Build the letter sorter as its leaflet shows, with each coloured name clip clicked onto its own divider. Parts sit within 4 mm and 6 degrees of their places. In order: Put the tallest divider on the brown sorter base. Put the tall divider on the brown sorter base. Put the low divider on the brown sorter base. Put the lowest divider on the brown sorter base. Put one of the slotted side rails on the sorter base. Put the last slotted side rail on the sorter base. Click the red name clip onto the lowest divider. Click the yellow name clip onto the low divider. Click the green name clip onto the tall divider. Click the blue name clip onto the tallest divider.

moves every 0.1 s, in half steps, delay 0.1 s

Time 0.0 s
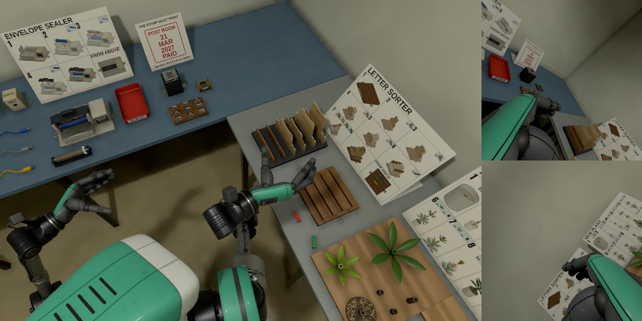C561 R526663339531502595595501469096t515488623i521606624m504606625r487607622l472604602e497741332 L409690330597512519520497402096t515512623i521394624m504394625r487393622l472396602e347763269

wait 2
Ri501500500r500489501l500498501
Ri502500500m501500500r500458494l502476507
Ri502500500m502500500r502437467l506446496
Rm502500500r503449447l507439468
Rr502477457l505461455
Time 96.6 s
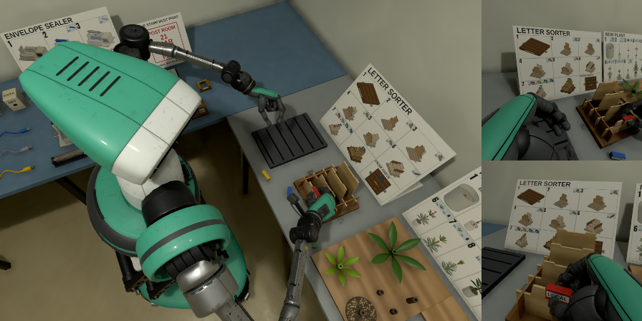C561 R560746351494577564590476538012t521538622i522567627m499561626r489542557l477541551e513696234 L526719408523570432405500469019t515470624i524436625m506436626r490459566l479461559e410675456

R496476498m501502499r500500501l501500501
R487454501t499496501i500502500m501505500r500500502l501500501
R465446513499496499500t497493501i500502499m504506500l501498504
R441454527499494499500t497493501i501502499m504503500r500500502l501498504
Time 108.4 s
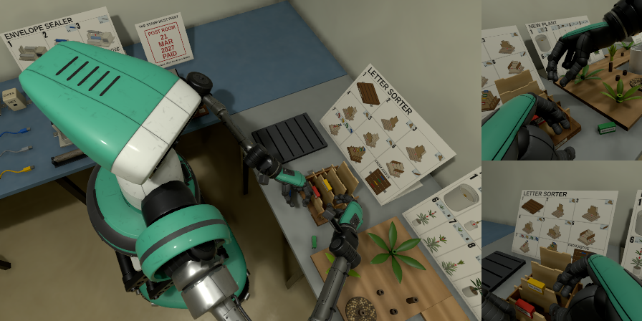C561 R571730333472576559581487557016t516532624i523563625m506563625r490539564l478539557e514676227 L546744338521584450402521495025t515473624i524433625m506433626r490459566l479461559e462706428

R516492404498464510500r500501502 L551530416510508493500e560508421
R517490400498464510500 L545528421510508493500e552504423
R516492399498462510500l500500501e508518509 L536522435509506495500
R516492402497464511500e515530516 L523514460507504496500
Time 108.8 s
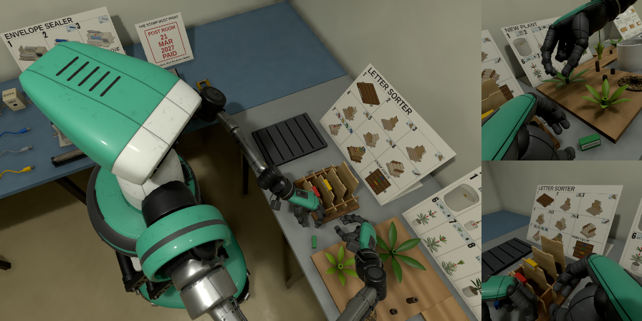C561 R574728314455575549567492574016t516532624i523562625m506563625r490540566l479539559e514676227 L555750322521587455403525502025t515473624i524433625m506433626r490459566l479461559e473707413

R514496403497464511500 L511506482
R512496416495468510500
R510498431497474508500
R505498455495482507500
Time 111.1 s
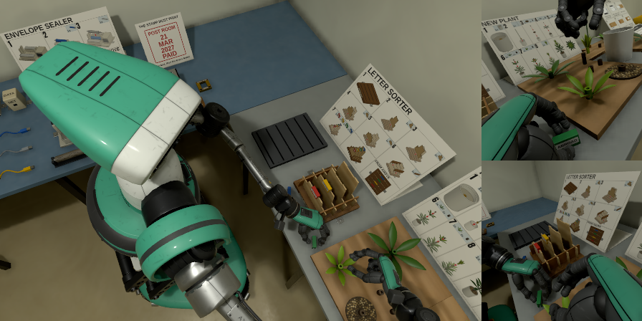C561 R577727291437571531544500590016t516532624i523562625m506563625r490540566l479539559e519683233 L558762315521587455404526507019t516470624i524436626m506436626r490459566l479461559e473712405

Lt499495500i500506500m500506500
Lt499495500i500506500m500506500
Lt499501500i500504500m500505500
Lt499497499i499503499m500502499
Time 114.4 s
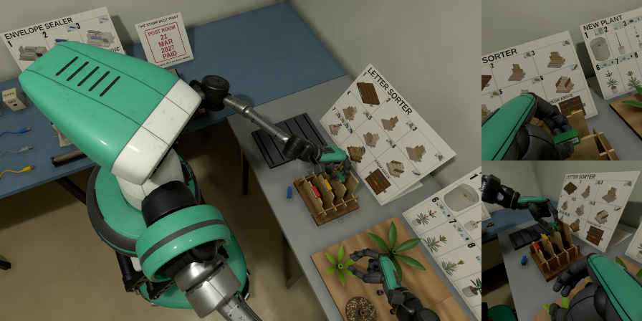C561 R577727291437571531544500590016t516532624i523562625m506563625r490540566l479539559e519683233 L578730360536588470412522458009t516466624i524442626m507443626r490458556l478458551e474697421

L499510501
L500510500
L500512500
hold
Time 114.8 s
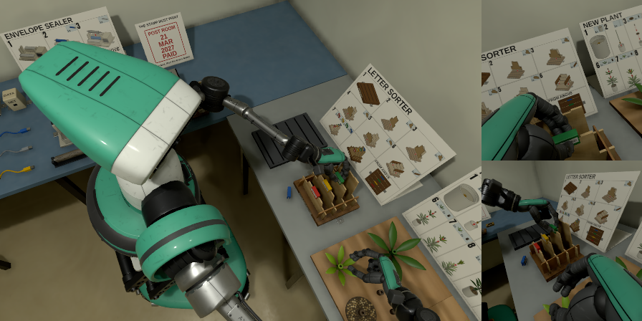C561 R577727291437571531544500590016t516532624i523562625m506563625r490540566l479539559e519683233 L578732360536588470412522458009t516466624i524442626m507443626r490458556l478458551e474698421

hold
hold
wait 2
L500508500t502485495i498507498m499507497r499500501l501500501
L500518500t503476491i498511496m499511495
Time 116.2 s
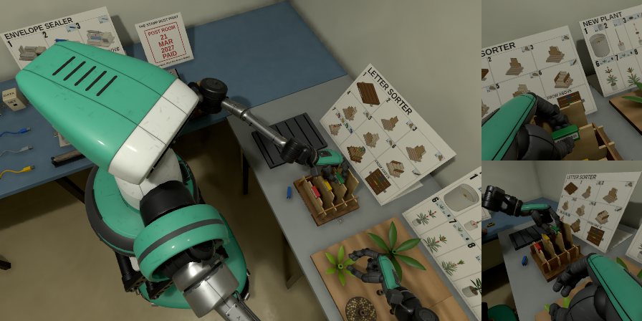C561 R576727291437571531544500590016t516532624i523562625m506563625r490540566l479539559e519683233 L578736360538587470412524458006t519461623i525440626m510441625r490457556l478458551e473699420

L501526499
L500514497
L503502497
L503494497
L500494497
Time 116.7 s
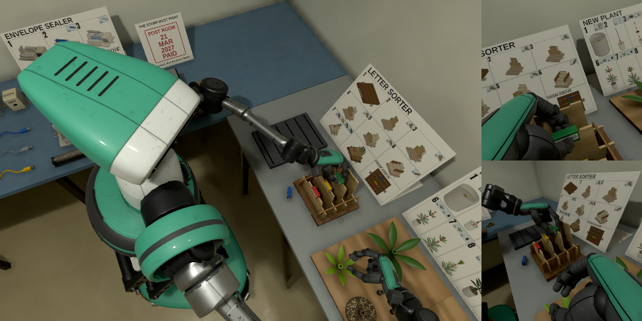C561 R577727291437571531544500590016t516532624i523562625m506563625r490540566l479539559e519683233 L578735360536588470412522458006t519462623i525441626m510442625r490457556l478458551e474699420

hold
Lt501474488i496515494m495514493r500500499
Lt500477490i496513495m496512494
hold
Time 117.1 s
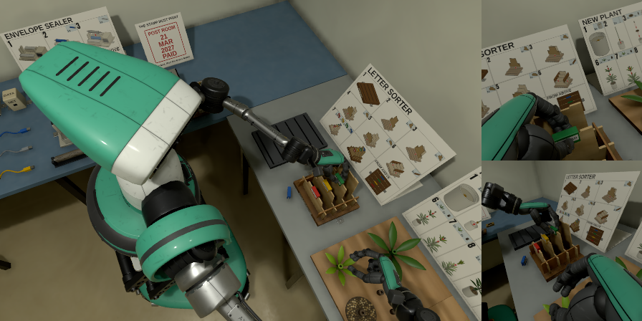C561 R577727291437571531544500590016t516532624i523562625m506563625r490540566l479539559e519683233 L578734360536588470412522458006t518463623i524441626m507442625r490457556l478458551e474699420

hold
R489506515500510497500t499495500i500504500m500504500 L500500500
R480512529500516494500 L500502500
R480510526500514497500
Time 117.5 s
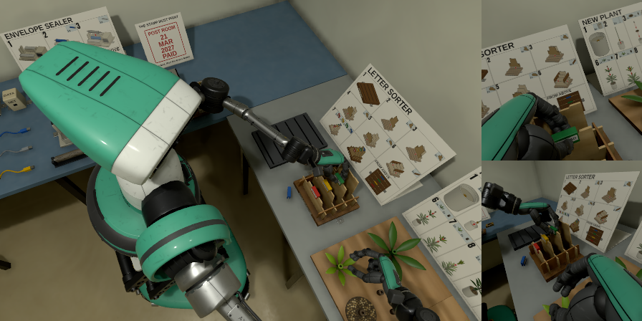C561 R577728292438572532546500589018t516531624i523563625m506564625r490540566l479539559e518682232 L578735360536588470412522458007t517463624i523441626m508442625r490457556l478458551e474699420

Re486506491
Re492522500
Re494528503
Re491530502
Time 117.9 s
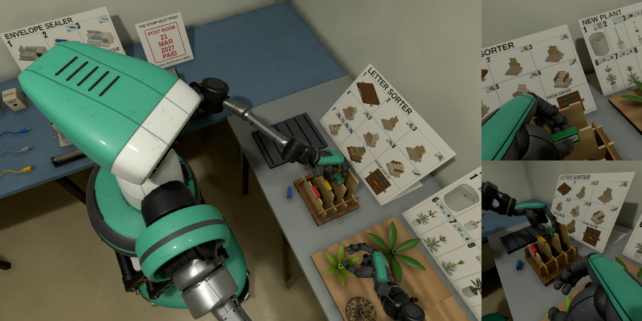C561 R574729295441572536551499586025t515527624i523566625m506567625r490540566l479539559e515682229 L578735360536588470412522458007t517463624i523441626m508442625r490457556l478458551e474699420

Re491536505
R497500500e491540508
Re491544511
R496504504500502500500e487544509 Lt501482493i499510497m498509496
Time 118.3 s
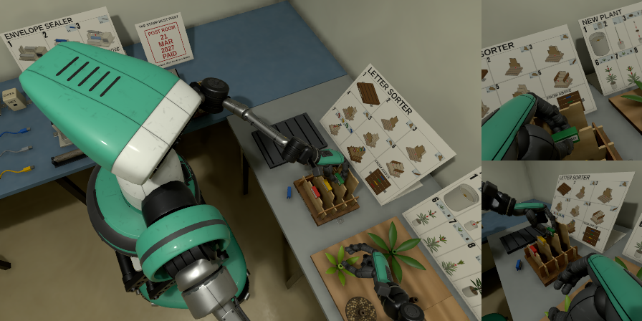C561 R574729295441572536551499586025t515527624i523566625m506567625r490540566l479539559e513691231 L578735360536588470412522458007t517463624i523441626m508442625r490457556l478458551e474699420

R483512523499514496500e468522486 Lt500494498i500504499m499503499
R468518548500528492500 Lt500501500i500499500m501500500
R456524562499536490500 Lt500501500i499499500m501499500
R453526567500538492500 Lt500501500i499498500m501498500
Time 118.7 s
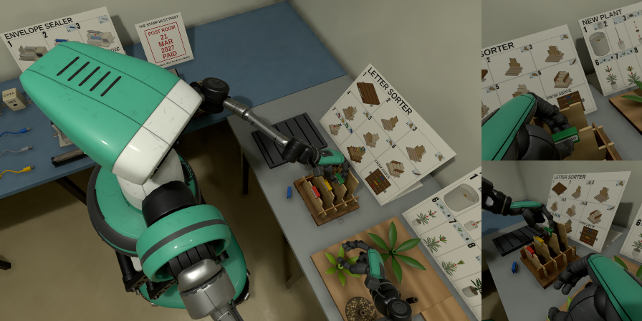C561 R570732301449574543561497579025t515527624i523566625m506567625r490540566l479539559e504692225 L578735360536588470412522458010t517465624i524440626m508441626r490457556l478458551e474699420

R454528566500538492500 Lt500502500i500498500m500498500
R456528567501538489500 L500496500t500503500i500497500m500497500
R457526566501538489500 L496474498
R457526563499538490500 L487450501t499502500i500499499m499498499r500501502l500501501e501478516
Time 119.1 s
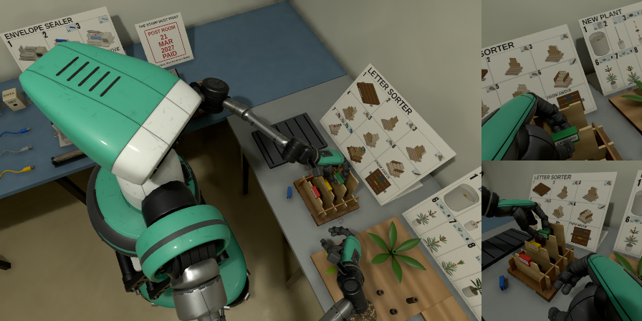C561 R562737315467578554579492561025t515527624i523566625m506567625r490540566l479539559e494692221 L578734360536588470412521458015t517467624i523437626m508438626r490457556l478458551e474699421

R462522553500532492500 L471452510496500501500r500502506l501502505e487480531
R467518547500526492500e507478496 L459468524493502501500t498501501i500501500m499500500r500501504l500501504
R471516543500522494500e488528505 L452480530489502502500i500501500r500501507l501501506
R467518547500526494500e451596523 L442482540486502502500
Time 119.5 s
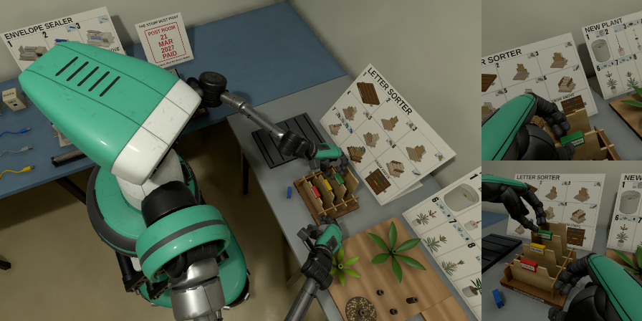C561 R556741325481579559589488545025t515527624i523566625m506567625r490540566l479539559e495687219 L573727362536588468412520458017t516469624i523436626m507436625r490459560l478460554e471696426

R462522556500532492500 L424486553483504502500r500501505l501501504
R457524566501536489500 L409488564481504503500r500500502l500500502
R454524571501536489500 L401488569479504503500r500500501l500500501
R454524571499538490500 L399488570477504505500e381480571
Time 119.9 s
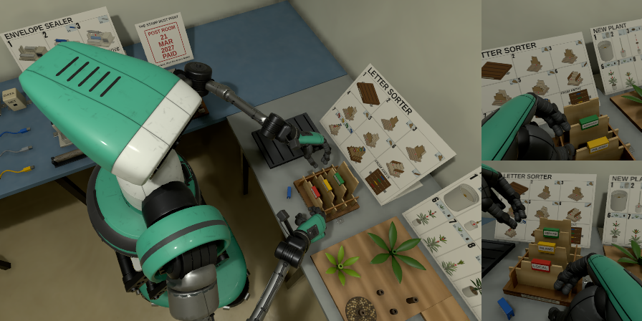C561 R550745336497579562595483526025t515527624i523566625m506567625r490540566l479539559e480712228 L559723371534584458411515457017t515469625i523437625m507437626r490460566l479461559e457697439

R456526570498538489500 L401490569477506505500e374468563
R460522563499534490500 L402488568477506505500e370458553
R466520552500528492500e412530599 L402490568477506505500e366450540
R477512534499518493500e449512560 L411490562479504503500
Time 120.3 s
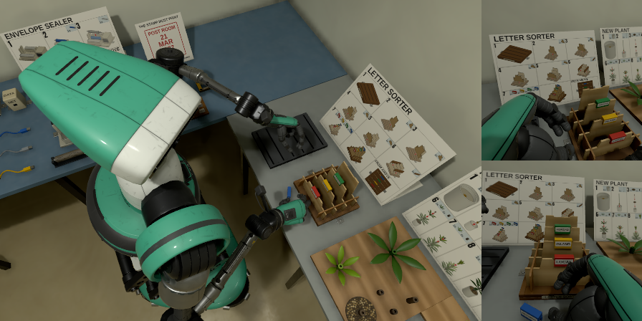C561 R542750349518578560597476501025t515527624i523566625m506567625r490540566l479539559e456732254 L539721384531577445409506458017t515469625i523437625m507437626r490460566l479461559e432692451

R489506515 L425490552483504502500
L450494534489502502500
R501502499 L477496516494502503500
hold
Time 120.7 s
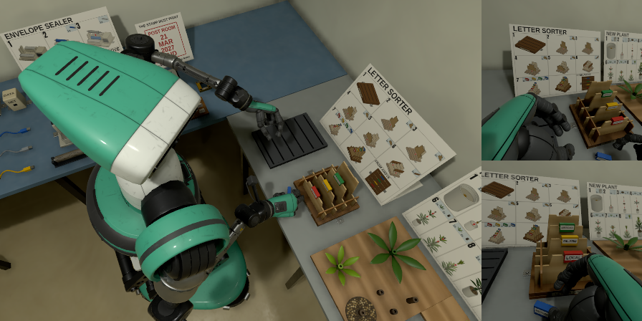C561 R539752354525578558596473494025t515527624i523566625m506567625r490540566l479539559e449733262 L524719395529571436409500459017t515469625i523437625m507437626r490460566l479461559e411682455

hold
hold
R504514507500504500500e508504506
R508530515500508500500e517508509
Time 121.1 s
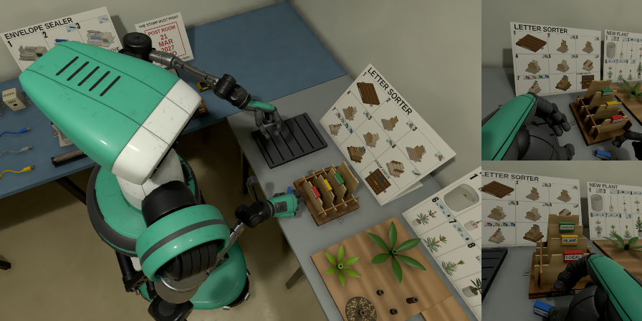C561 R539752354525578558596473494025t515527624i523566625m506567625r490540566l479539559e449733262 L523719395528570435408499460017t515469625i523437625m507437626r490460566l479461559e410681455

R509538522e524510508
R508536520500504500500e528508504
R505534520e531508499
R502530517e531506496 L500500500
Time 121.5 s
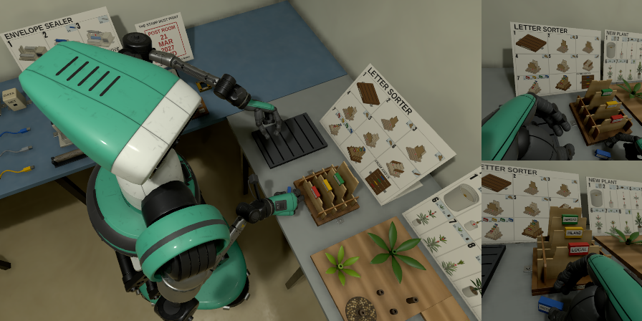C561 R541758357527578557596473490025t515527624i523566625m506567625r490540566l479539559e453735263 L523719395527571435408499460017t515469625i523437625m507437626r490460566l479461559e410681455

R499520511e521504497
Re509500498
Rt500499501
hold
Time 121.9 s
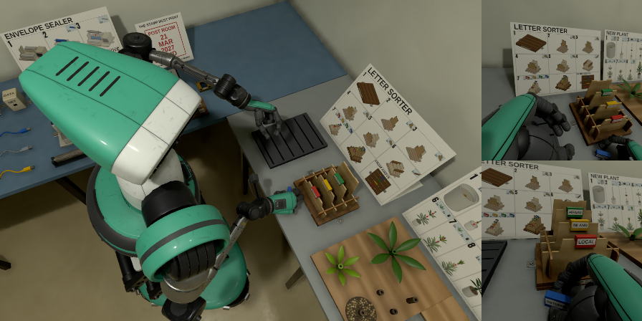C561 R541762360528577557596473490024t516528623i523566625m506567625r490540566l479539559e458736263 L523719395528571435408499460017t515469625i523437625m507437626r490460566l479461559e410681455

Rt499498501
Rt499502500i500496500m500496500
Rt499503500
Ri500495500m500496500
Rt499503500i500495500m500496500
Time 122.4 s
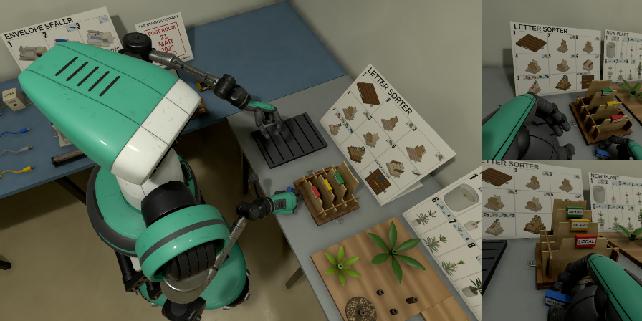C561 R541762360527578557596474490018t516531624i523563625m506564625r490540566l479539559e458736263 L523719395528570435408499460017t515469625i523437625m507437626r490460566l479461559e410681455

Rt499503500i500495500m500496500
Ri500495500m500496500
Rt499498500i500499500m500496500
Rm500496500
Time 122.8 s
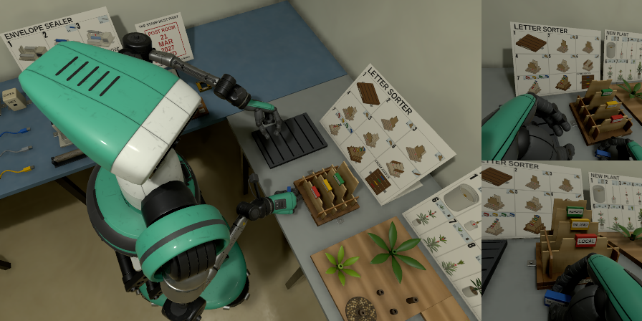C561 R541763360528578557596474490011t516533624i524559626m506559625r490540566l479539559e458736263 L523719395528570435408499460017t515469625i523437625m507437626r490460566l479461559e410681455

Rm500496500
Rm500498500
Rt499504499i500497499m500499499
Rt500508498i499495498m500498498r500501498l500500498
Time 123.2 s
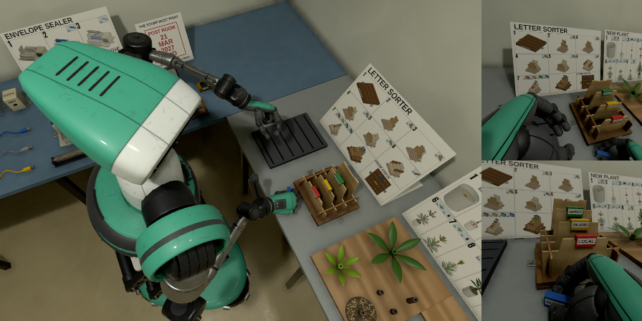C561 R541763360528578557596473490011t516531624i523559626m506556625r490540566l479539559e458736263 L523719395527570435408499460017t515469625i523437625m507437626r490460566l479461559e410681455

Rt500511497i499494498m500496498r500500497l501500497
Rt500509498i499496499m500497499
R501488499t500506498i500497499m500498499r500500497l501501497
R500470500t500506499r500500497
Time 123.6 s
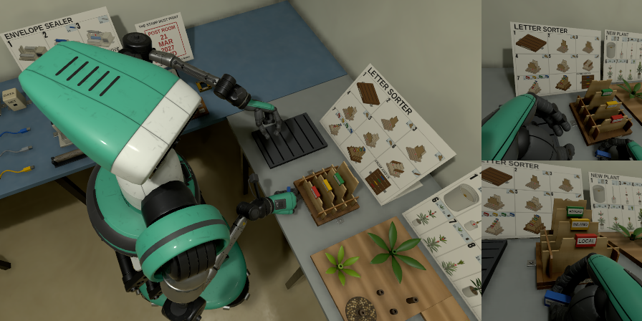C561 R541763360527578557596474490009t516533624i523558625m506556625r490540563l479539556e458736263 L523719395528570435408499460017t515469625i523437625m507437626r490460566l479461559e410681455

R507444502500498500500l500500498
R517424501500494500500r500500497l500500498
R528406501500490500500e563506494
R537398502500488500500t500507498i499496499m500496499r500501497l500501498e579504498
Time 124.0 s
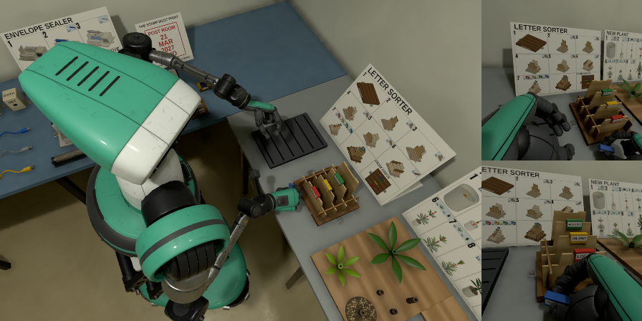C561 R542753360527578557596473491009t516533624i524557625m506557625r490540560l479540554e461736263 L523719395528570435408499460017t515469625i523437625m507437626r490460566l479461559e410681455

R545394505500486500500e592502506
R551394505501484501500e598496513
R562406506500480503500t501508498r499501499l500501499
R580422505499474501500
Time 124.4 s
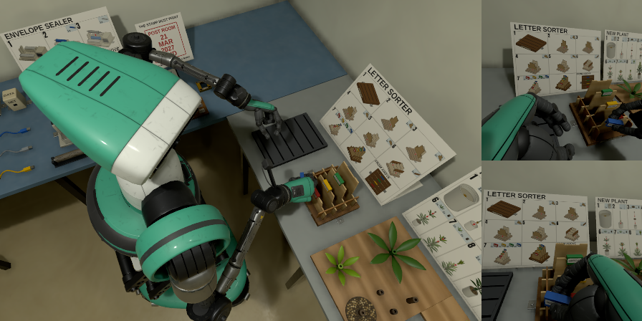C561 R551732361521577560597474500009t515533624i524557625m507556625r490541557l479541552e478737263 L523719395528571435408499460017t515469625i523437625m507437626r490460566l479461559e410681455

R597444506500468500500
R610468508501466501500t501510497m499496498r500502499
R614486507501466501500t501511497i499495499m499495498
R614494507501466501500r500501499
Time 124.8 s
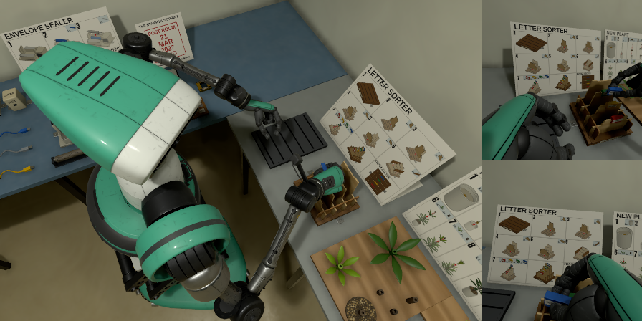C561 R568721362508578562595475520009t516533624i523557625m507556625r490542557l478542551e500730264 L523719395528571435408499460017t515469625i523437625m507437626r490460566l479461559e410681455

R596502504503472500500
R566516502503482500500
R534522502
R513516502500498500500
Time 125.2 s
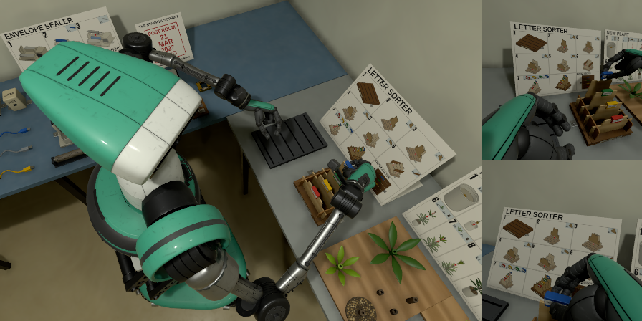C561 R586720363495578563589475538008t516533624i523557626m506556625r490543556l478542551e514722265 L523719395527571435408499460017t515469625i523437625m507437626r490460566l479461559e410681455

R501506501
Rt501508498i500497499m500497499
hold
R501500499500502500500
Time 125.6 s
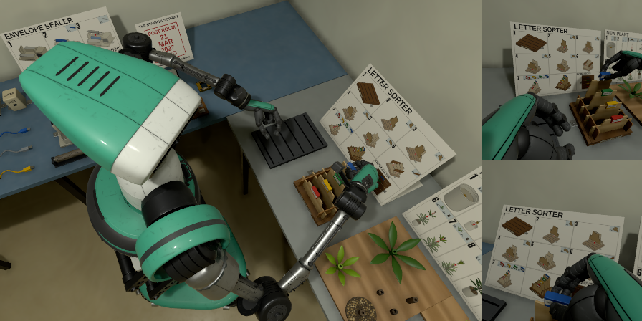C561 R588722364494578563589475539009t516533624i524557626m506556625r490543556l478542551e515722266 L523719395527570435408499460017t515469625i523437625m507437626r490460566l479461559e410681455

R504502499500504503500
R504506499500508506500
R504510499500506506500
R500514500
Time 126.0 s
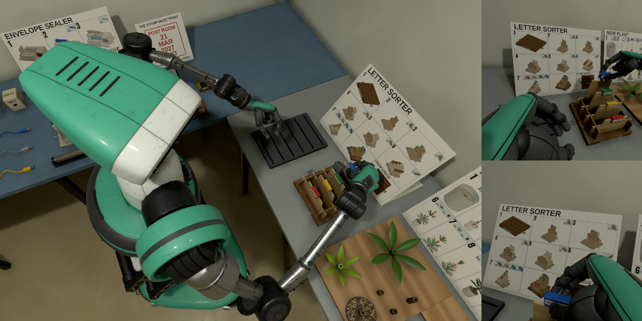C561 R589723363495578563591477535009t516533624i524557626m506556625r490543556l478542551e515722267 L523719395527570435408499460017t515469625i523437625m507437626r490460566l479461559e410681455

R500514500
R500514500
R501512499
R500512500
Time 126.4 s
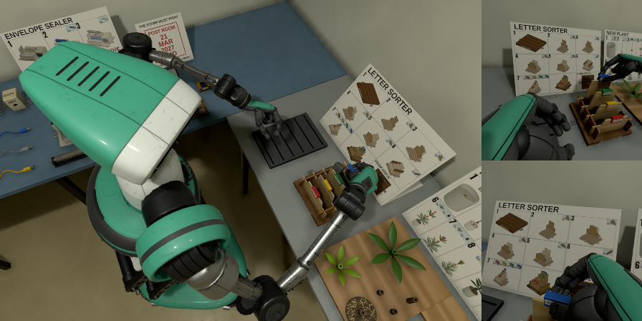C561 R589726363495578563591478535009t516533624i524557626m506556625r490543556l478542551e514723267 L523719395527570435408499460017t515469625i523437625m507437626r490460566l479461559e410681455

R500512500
R500512500
hold
hold
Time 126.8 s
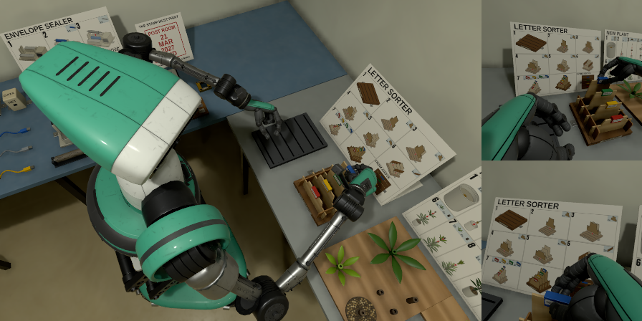C561 R589728363495578563591478535009t516533624i524557626m506556625r490543556l478542551e513723267 L523719395527570435408499460017t515469625i523437625m507437626r490460566l479461559e410681455

hold
R500508500t502514495i498493497m499493496r500499501l500500501
R500518500t503522491i497488495m499490494
R499524499t503524490i497487495m499488494
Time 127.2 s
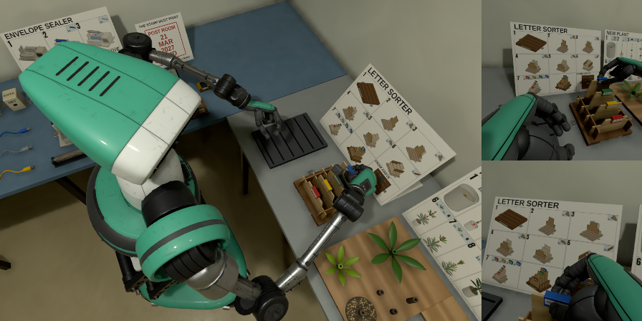C561 R589729363495578563591478535008t517534624i524558626m506556625r490542557l478542552e513724267 L523719395528570435408499460017t515469625i523437625m507437626r490460566l479461559e410681455

R499532499t502526489i497485494m499487494r500501499l501500499
R500538500t502528487i497482493m499485493
R501544501t501530485i497480491m499483491
Rt501530485i497480491
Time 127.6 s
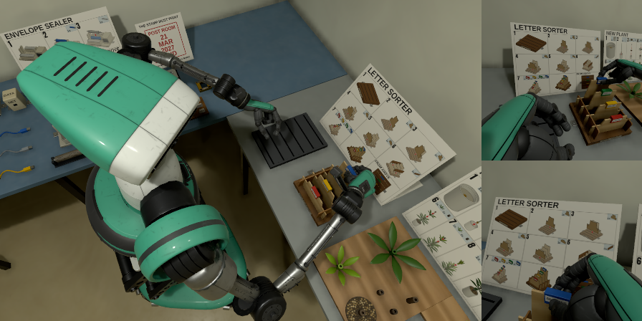C561 R589730363496577564591476535006t519537623i523559626m505557625r490543556l478542551e512724266 L522719395528570435408499460017t515469625i523437625m507437626r490460566l479461559e410681455

R497538503
Ri492481492m497483491
R497534506496500504500
R497534506
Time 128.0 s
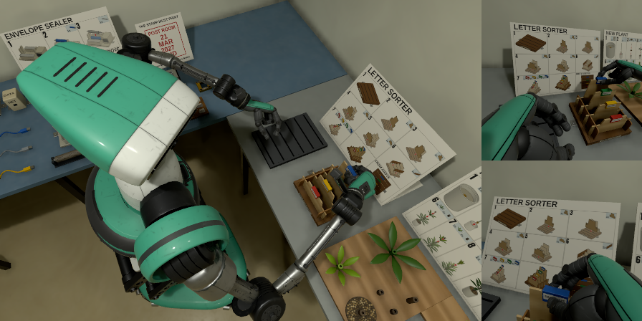C561 R589731363496576564591476534005t523538622i529560626m505557625r490543556l479542551e512724266 L522719395528570435408499460017t515469625i523437625m507437626r490460566l479461559e410681455

R497528503
R496518504
R497506503
R498496504
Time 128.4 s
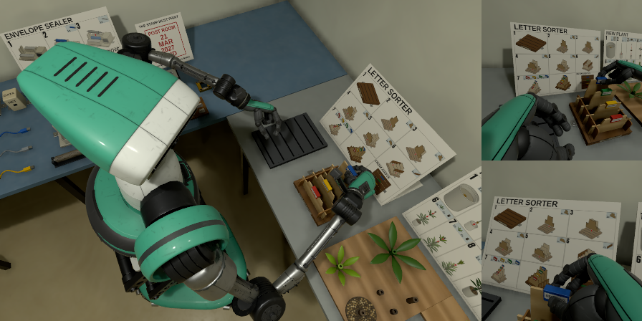C561 R589731363495577564591477534005t522539622i528560626m503557626r490543556l479542551e512724266 L523719395528571435408499460017t515469625i523437625m507437626r490460566l479461559e410681455

R498494504
R497494503
Rt498522491i494484494m503486493l500501500
Rt498520492i494485495m503488494
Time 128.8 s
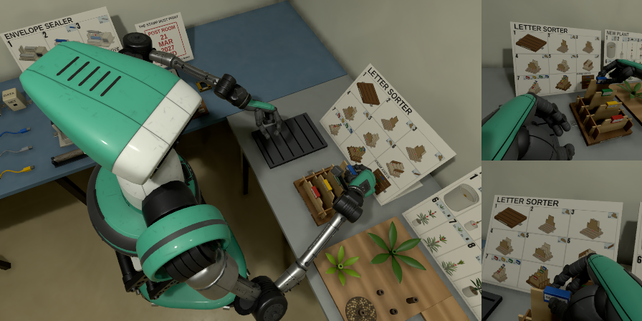C561 R589730364494578563591478535005t521538622i527559626m503557626r490543556l478542551e512724266 L523719395527570435408499460017t515469625i523437625m507437626r490460566l479461559e410681455

hold
Rt499521491i496486495
hold
R500500500
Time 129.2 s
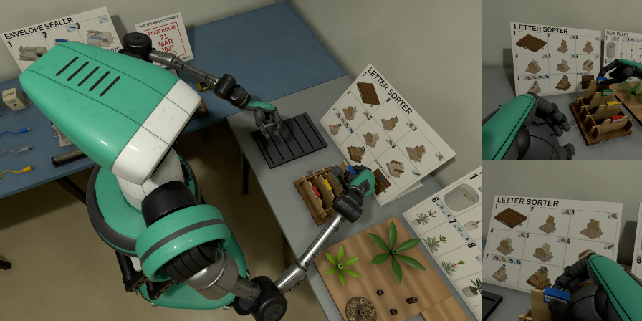C561 R589730363495578563591478535006t520537623i524559626m506557626r490543556l478542551e513724266 L523719395528571435408499460017t515469625i523437625m507437626r490460566l479461559e410681455

R499502499
Rt500511496i499493498m499493497
Rt500499500i501500500m500499500
Ri500501500m500501500
Rt500499500i499502500m501502500
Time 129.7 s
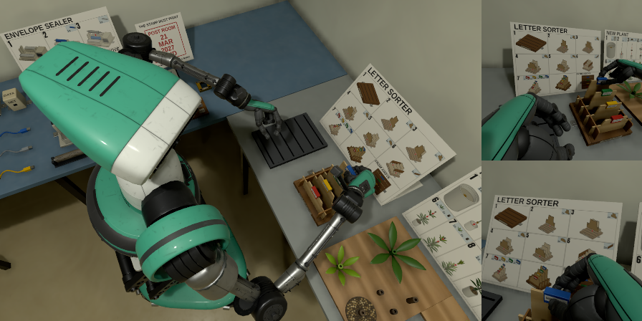C561 R589730363495578563591478535009t520535623i524560627m506558626r490543556l478542551e512724266 L523719395527571435408499460017t515469625i523437625m507437626r490460566l479461559e410681455

Rt500499500i499502500m500502500
Rt500498500i500503500m500503500
Rt500497500
Rt499498500i500503499m500503499r500499501l500499501
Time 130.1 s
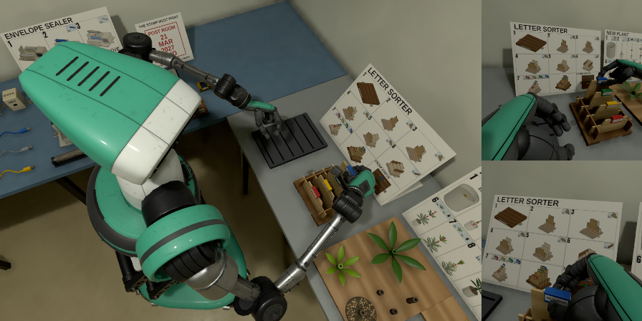C561 R589730363495578563591478535014t520533623i524563627m506561626r490543556l478542551e512724266 L523719395527570435408499460017t515469625i523437625m507437626r490460566l479461559e410681455

R497488500t497499501i500501499r500500503l501498504
R492464497t496499501i500500499r500499504l500499503
R485450481501500501500t497494501i500504500m500506500r500497504l501498505
R474452453501500504500t498488501i500510500m500511500r500498505l500499503
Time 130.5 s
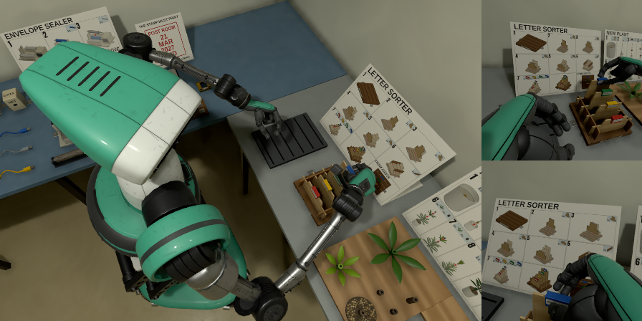C561 R587725362495577563591478535019t516531624i524565625m506564626r490541560l478540555e513723265 L523719395527570435408499460017t515469625i523437625m507437626r490460566l479461559e410681455

R465466426502500509500t499484500i500514500m500515500r500500504l500500503
R460478409502500511500i500511500r500501503l500500502
R458486400502500511500r500500502
R457490399502498511500l500500501
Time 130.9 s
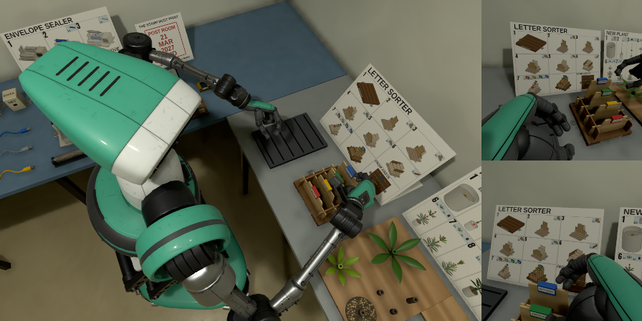C561 R581720348491576564592482534047t515516624i524578626m506578626r490541564l478540558e509721255 L523719395527570435408499460017t515469625i523437625m507437626r490460566l479461559e410681455

R455492397501498513500r500499501l500500501
R455490397501498513500r500500501
R457490396502500511500
R458490398504500513500l501499501
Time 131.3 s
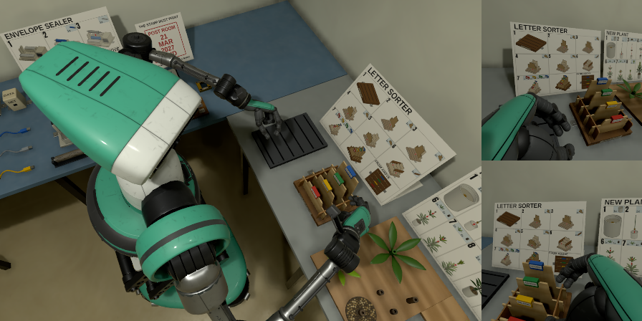C561 R571717325485574565594490534050t515515624i524579626m506579626r490540566l478540559e493717237 L523719395527570435408499460017t515469625i523437625m507437626r490460566l479461559e410681455

R457490399502498514500
R457490399501498513500
R460492409502498511500
R467494425502498509500
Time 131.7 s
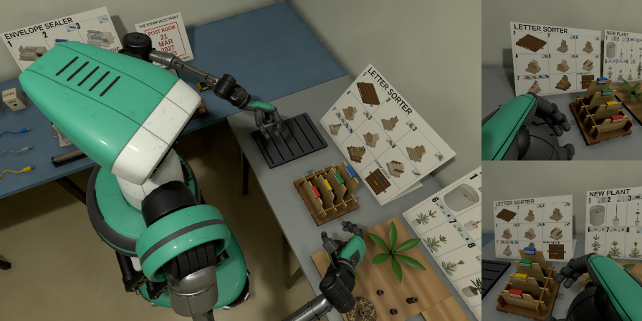C561 R562715306479572566594497533050t515515624i524579626m506579626r490540566l479539560e479717233 L523719395527570435408499460017t515469625i523437625m507437626r490460566l479461559e410681455

R478496449501498507500
hold
R499500493
hold
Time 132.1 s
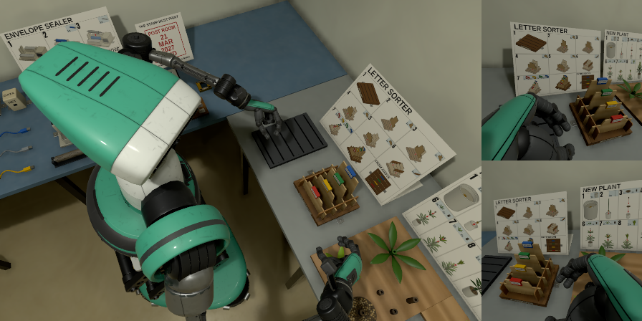C561 R559715299477571567594499534050t515515624i524579626m506579626r490540566l479539560e476718233 L523719395528570435408499460017t515469625i523437625m507437626r490460566l479461559e410681455

hold
hold
hold
hold
